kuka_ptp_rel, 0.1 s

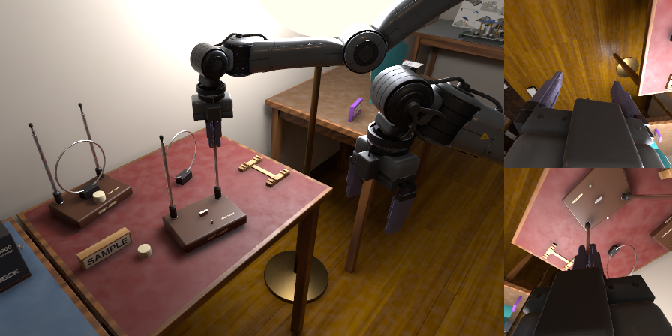R joints 41 16 20 48 -35 -92 -67, 607 -462 223, 0 0 -100, 97 -24 0, 8. L joints 24 -9 -41 89 22 -114 20, 462 -37 280, 0 0 -100, 0 -100 0, 94. Torso joints 771. Base. Camera 861 321 698, -35 -75 -56, -91 42 0

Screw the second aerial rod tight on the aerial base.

R: PTP_REL {A1 -0.51, A2 -0.57, A3 -0.45, A4 1.09, A5 5.00, A6 -0.34, A7 6.54}
R: GRIP(0.0)
